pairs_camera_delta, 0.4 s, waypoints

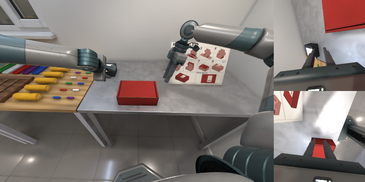R 181 -79 583, -21 75 62, -2 63 -77, 35. L -185 -113 621, 2 2 100, -2 100 -2, 35. Base. Camera 483, 0 -72 -70

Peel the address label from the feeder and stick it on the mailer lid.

R: position x=+0 y=+0 z=+1 | L: position x=-63 y=-37 z=+67 rotation rx=+18.9 ry=+0.3 rz=-0.3 | base forward=+0 left=+0 turn_left=+0.0
